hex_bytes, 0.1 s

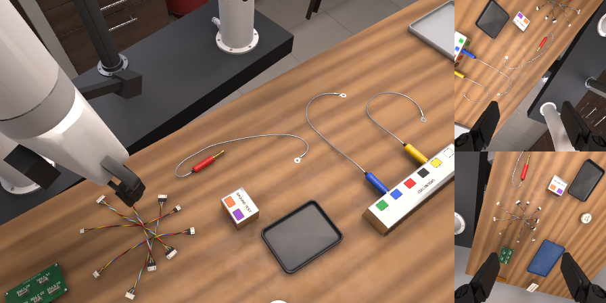R -173 394 207, 9 100 2, 84 -6 -54, 89. L 63 327 459, -15 99 -7, -94 -11 33, 89. Camera 659, -4 85 52, 100 4 0

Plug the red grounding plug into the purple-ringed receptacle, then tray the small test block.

7FE8018007FF7FF8007308007FF800801800800256
